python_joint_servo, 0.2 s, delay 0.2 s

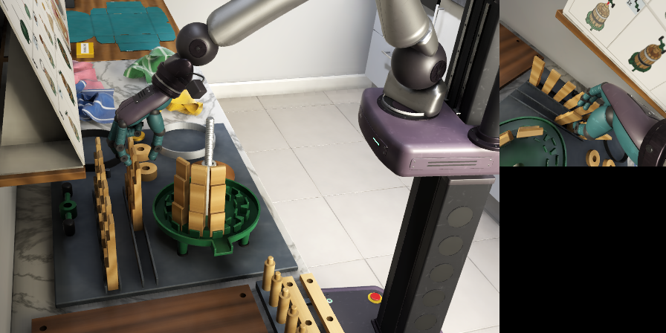R joints -28 39 -20 86 27 21 -17, 657 166 185, -1 1 -100, 98 19 0, 32, tips 15 23 124, 24 70 125, 6 70 125, -10 40 66, -21 39 59. Torso joints 752. Base. Camera 630 1134 791, -16 -83 -54, -99 14 7
arm.servo_j([-0.494, 0.674, -0.352, 1.507, 0.470, 0.374, -0.288])
arm.gripper.move(0.032)
arm.move_thumb(0.015, 0.023, 0.124)
arm.move_index(0.024, 0.070, 0.125)
arm.move_middle(0.006, 0.070, 0.125)
arm.move_ring(-0.010, 0.040, 0.066)
arm.move_little(-0.021, 0.039, 0.059)
torso.move(0.752)
base.move(0.000, 0.000, 0.000)

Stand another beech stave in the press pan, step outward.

arm.servo_j([-0.540, 0.697, -0.411, 1.501, 0.459, 0.363, -0.215])
arm.move_thumb(0.015, 0.022, 0.124)
